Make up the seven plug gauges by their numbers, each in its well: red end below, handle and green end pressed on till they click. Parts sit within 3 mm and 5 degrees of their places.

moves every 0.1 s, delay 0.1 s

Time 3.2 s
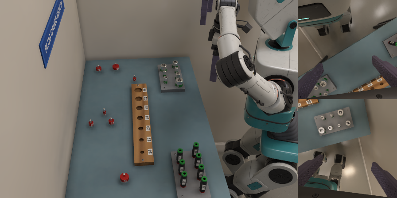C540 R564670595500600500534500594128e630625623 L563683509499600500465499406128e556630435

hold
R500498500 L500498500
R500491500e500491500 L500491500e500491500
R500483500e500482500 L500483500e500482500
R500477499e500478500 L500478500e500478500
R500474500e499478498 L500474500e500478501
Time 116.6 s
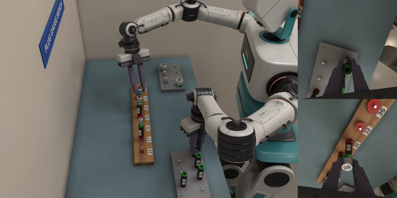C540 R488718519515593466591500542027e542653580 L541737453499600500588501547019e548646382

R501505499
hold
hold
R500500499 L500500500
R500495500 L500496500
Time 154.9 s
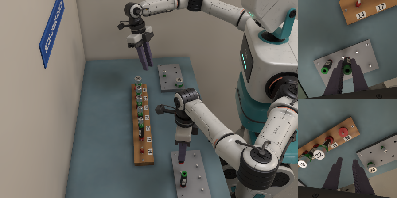C540 R499711556523596483558500581027e552649599 L523725438500600500520500598019e558655371

R526522535499499497500 L457497524500510501500
R525524534499499498500 L457498524500510501500
R523524532499500498500 L459500523500509501500
R520522527499500498500 L465502519500508501500
R515519521499500499500 L471503515501507501500
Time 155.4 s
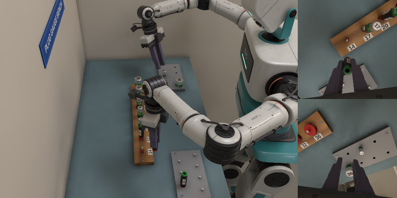C540 R514724575527594481558500582027e566655614 L500723452501600499538500593019e541654389

R510513514 L480502510501504501500
R506508508500500499500 L488502506500502501500
R503504503
R501501501
hold
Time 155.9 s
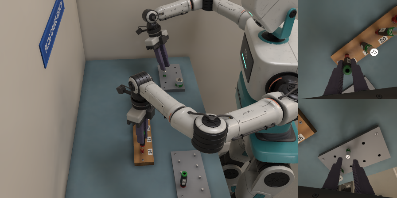C540 R519730582528594480558500582027e571658618 L490725457500600500545500589019e536654397

hold
R499507500 L499503501
R499515500e499503499 L498507501
R500519500e499504499 L498508500
R500519499e498505499 L500507500
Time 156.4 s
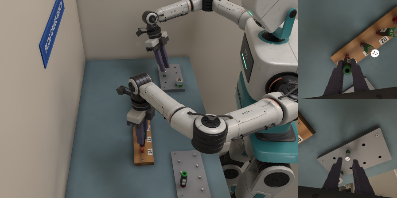C540 R519733582528594480558500582027e570659618 L490726457500600500545500590019e535655397

R501515499 L501507500
R500510500500500500473 L500507500
L500508500
L500509500
L500509500
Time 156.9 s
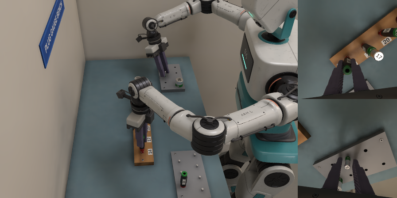C540 R519740582529594480558500582021e570661618 L490730457500600500545500590019e535657397

L500510500
L500513500
L500515500
hold
hold
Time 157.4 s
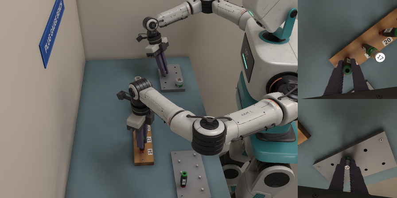C540 R519740582528594480558500582012e570661618 L490731457500600500545500590019e535658398

L500508500
L500503500500501500512
L500501500
hold
hold
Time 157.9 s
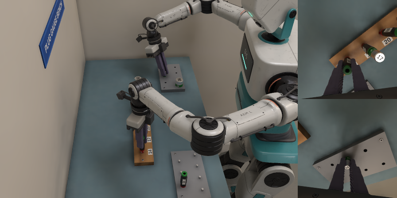C540 R519740582528594480558500582012e570661618 L490731457500600499545501589019e535658398

hold
R500500500
L500499500
R500497500 L500493500e501493499
R500493500 L500485500
R500488500 L500476500
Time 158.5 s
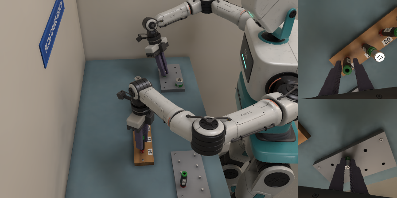C540 R519740582528594480558500582012e570661618 L490730457500600500545500589031e535657397

R500484498500501500500 L502472498501500501503
R498481487500504500500 L510477489503505504500
R497479474500508500500 L519486479504510507500
R497477462500512500500 L524494474505512509500
R496477455500514500500 L527498473507513509500
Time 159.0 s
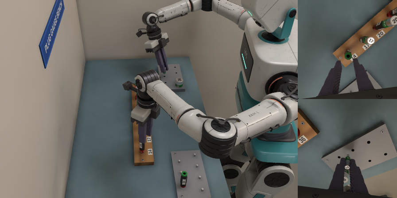C540 R518731576527594478563500578012e570658617 L494719452494600503552500585034e542652388

R496478452500514500500e488489490 L527501473507514508500
R496480451499514500500e488487489 L528503473507514508500
R496482451499515500500e487491488 L528504473508513507500
R496483450499515500500e486491486 L528504474508513507500
R495484450500515500500 L527504474508513507500
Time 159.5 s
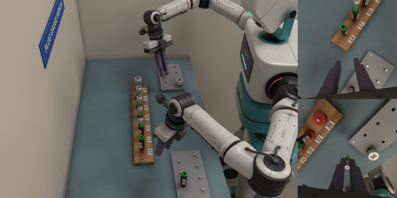C540 R516719550520594472582500558012e563652612 L509719437480596521572500569034e570657364

R494486450500515500500 L527504474509513506500
R493487450499515500500 L525504476508512505500
R493488450499515500500 L523504479507510504500
R491489449499514500500 L516503486505507503500
R490490449499514500500 L509502491503504502500
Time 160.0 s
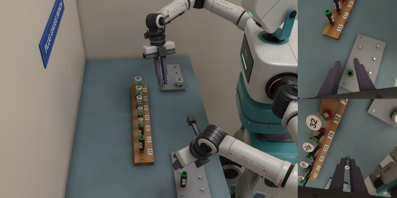C540 R512711522512594468595499532012e553647600 L524721424476588540586500551034e604661356

R489492450500515500500e484487467 L504502496
R488494450500515501500e485486464 L501501499500501500500
R487496450500515501500 L500500500
R486497450499515501500
R484499451499515501500
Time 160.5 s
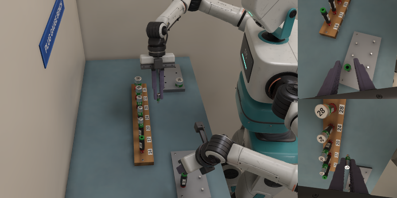C540 R506707493502594466600499505012e544641580 L526722421476587544588501547034e609661357

R482501451500515500500
R480504453500514500500
R479507455500514501500
R480508462499513501500
R483508470499510501500
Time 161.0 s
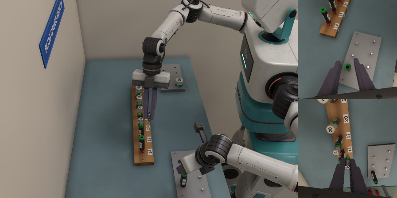C540 R496709466493594467597499477012e539641553 L526722421476587544588501547034e609661357

R487506481500507501500
R491504489500504501500
hold
R499501500
hold
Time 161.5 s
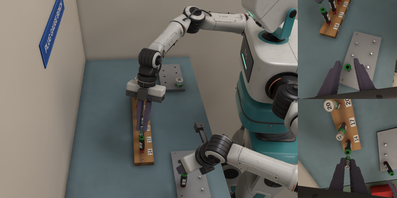C540 R490711456489594468594500466012e540644540 L526722421476587544588501547034e609661357

hold
R499504500 L499510499
R499507500 L498521499
R499508500 L499526500
R500507500 L500526500e496502501
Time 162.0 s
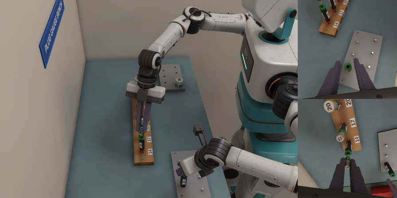C540 R490713456489594468594500466012e540645540 L526726421476587544588500547034e608660357

R500506500e500500499 L501520500e497503499
R500507500 L500512500500500500475
R500508500 L500505500
R500510500 L500502500
R500511500 L500500500
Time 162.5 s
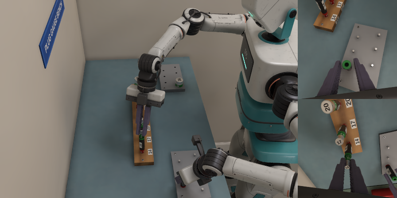C540 R490717456489594468594500466012e539647540 L526736421476587544588500547034e606661356

R501513501
R501517501
R500521501
R500521501
R501521502502500499500
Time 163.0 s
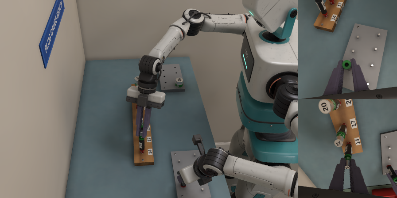C540 R489719456488593466594500465012e539648540 L526735421476587544588501547019e606661356

hold
hold
R501511502
R501503502503500499512
R500502501
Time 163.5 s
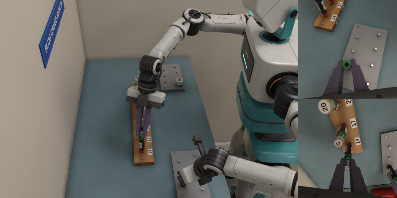C540 R490719456487593465594500465012e539648541 L526735421476587544588501547019e606661356

R501501501
hold
hold
hold
R500499500
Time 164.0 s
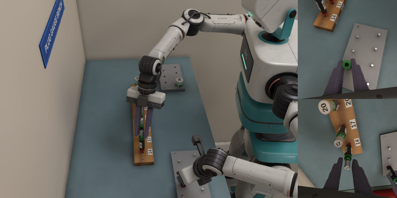C540 R490719456488594467594500465024e539647540 L526736421476587544588500547019e606661356

R500495500 L500496500
R500490500 L500492500
R500483500 L500487500
R500478503500500500524 L501482501
R505478517502500499500 L507475504500501500500
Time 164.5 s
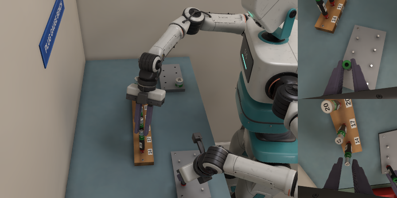C540 R490714456488594468594500465024e540645540 L526732421476587544588500547019e607661356

R511481533503500498500 L513468508501502500500
R515484544503500498500 L514463518500503500500
R517488550504500498500 L512461528500504499500
R517492552505500498500 L508463536500504499500
R518495553505500498500 L503467542501504500500
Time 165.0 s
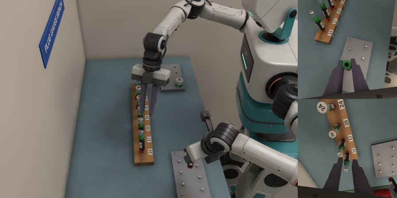C540 R496704475490596473594500465028e541636558 L532714429478587545590500543019e609661357

R518496553505499498500e513488542 L499472545501504500500
R518497554505500498500e515489540 L496476547501504500500
R518499554505500497500e516493540 L493479549501504500500
R518500553505500497500 L491482550500504500500e440482519
R518501553505500497500 L489485550500504500500e442479526
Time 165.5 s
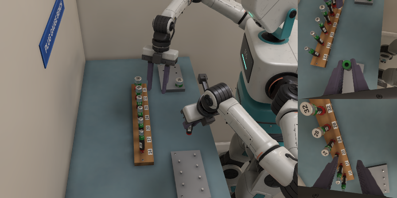C540 R506702504492598481594500465048e549630582 L531699454482587546593500536019e581657360

R518502554505500498500 L488487550501504500500
R518502554505500498500 L487490551501504500500
R518503553505500498500 L485492551501504501500
R518503552505500498500 L484494551501504501500
R518503553505500497500e528505529 L483496550501504501500
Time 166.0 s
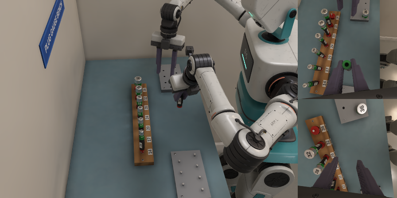C540 R516703534495599489594500465048e562631603 L524692482486587547596500529019e551647378

R518504553505500497500e529506527 L482499550500503501500
R517505551505500498500e529510526 L481501549500503500500
R515506545504500498500e526510521 L480504549501504500500
R512505537504500498500 L479507548501504501500
R509504525 L477509547501504501500e484502546
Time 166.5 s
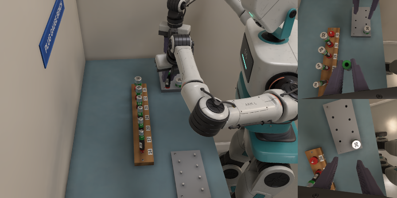C540 R526705562499600497594500465048e578635618 L515692511490587548598499522019e534644404

R505502515 L476512546501504501500
R502501507501500500500 L476515544501503501500
L475519542501503501500
R500500500 L473523539500504501500
L473527537500504501500
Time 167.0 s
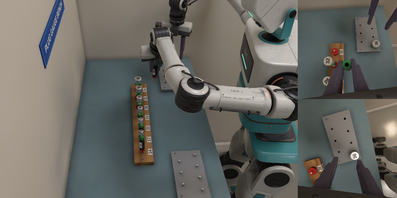C540 R529706570500600499594500465048e583638622 L502699536494587549599499515019e527648431

L473531533501503502500
L473535527501503502500
L475534519501503501500
L480530513500502501500
L486522507500501501500
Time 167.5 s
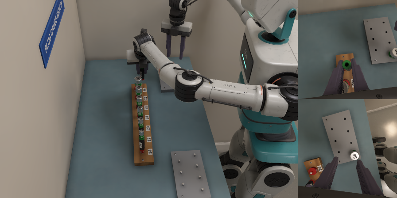C540 R528706570500600500594500465048e583638622 L489716554497587550600499507019e529660455

L491514502500501501500
L495506500
hold
hold
L500504500
